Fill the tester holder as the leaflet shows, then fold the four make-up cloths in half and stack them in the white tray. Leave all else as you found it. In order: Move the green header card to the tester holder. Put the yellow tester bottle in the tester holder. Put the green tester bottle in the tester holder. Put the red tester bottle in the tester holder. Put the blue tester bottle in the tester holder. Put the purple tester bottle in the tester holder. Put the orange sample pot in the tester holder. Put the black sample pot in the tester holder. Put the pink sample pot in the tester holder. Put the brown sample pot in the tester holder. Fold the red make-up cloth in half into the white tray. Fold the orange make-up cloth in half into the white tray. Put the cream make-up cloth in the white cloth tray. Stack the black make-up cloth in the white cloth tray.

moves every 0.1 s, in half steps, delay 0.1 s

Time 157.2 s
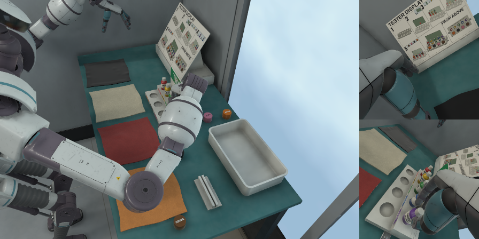C544 R510707488507599509464494593030t521533653i530583655m505583655e480681359 L417680620500600500407500463119t521513652i530370654m506370654e300688592

R498438501t500489500i500510500m500510500
R498426499t500489500i500511500m500511500
R500420500t500489500i500511500m500511500
R507420502
R520426504498504501500
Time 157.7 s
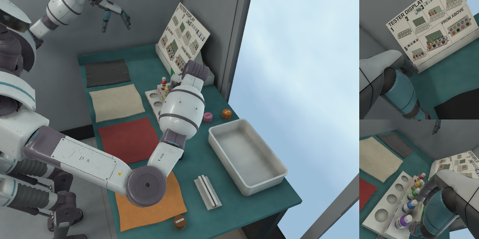C544 R509689487507599509463494593061t521518653i530599655m505599655e483674362 L417680620500600500407500463119t521513652i530370654m506370654e300688592

R544446508496512501500
R567468514495520504500
R578490518495522504500
R583500519494522502500
R580508518496520499500e513478536
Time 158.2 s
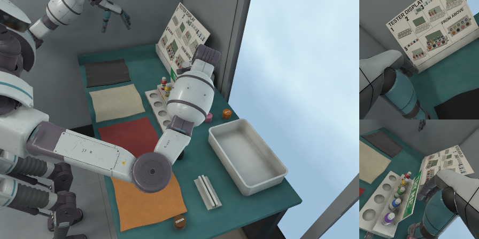C544 R523680490505600504476497597065t521515653i530601655m505601655e487667371 L417680620500600500407500463119t521513652i530370654m506370654e300688592

R580512518496520499500e510482535
R578518518498524499500e510484533
R575526520498528499500e505494530
R571534521499530498500e504500526
R569540521499532498500
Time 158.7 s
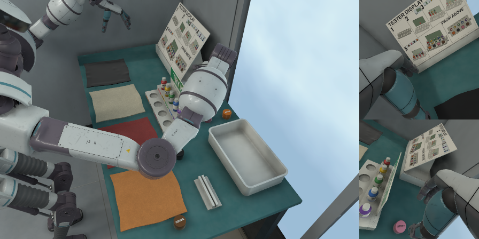C544 R543684495504600500497500600065t521515653i530601655m505601655e489664379 L417680620500600500407500463119t521513652i530370654m506370654e300688592

R567544522499532496500
R567544522501530496500
R566546520501530498500
R564546519501532498500
R558544518501532496500
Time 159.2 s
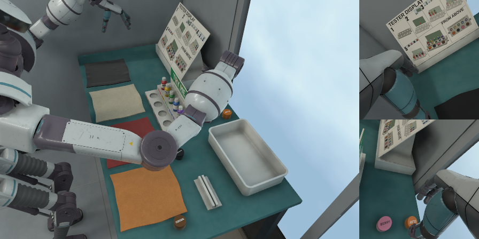C544 R560695500503600498524501597065t521515653i530601655m505601655e490666388 L417680620500600500407500463119t521513652i530370654m506370654e300688592

R549548517501530496500
R539558513
R533570511499508498500e493518525
R520574504499502498500e494522514
R507570502e490528503
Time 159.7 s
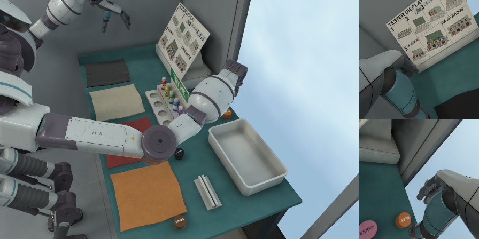C544 R571709504504600497541501591065t521515653i530601655m505601655e489669396 L417680620500600500407500463119t521513652i530370654m506370654e300688592

R500558500e491528498
R500538500e494518500
R500522500
hold
hold
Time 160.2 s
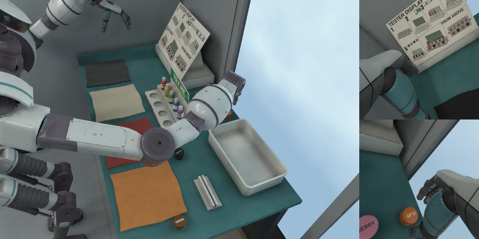C544 R572720504504600498540500592065t521515653i530601655m505601655e487673396 L417680620500600500407500463119t521513652i530370654m506370654e300688592

hold
R498502499t500503500m500499500
R496506499t501507500i500497500m500498500
R496512499t500502500i500499500
R496516501t500502500i500498500
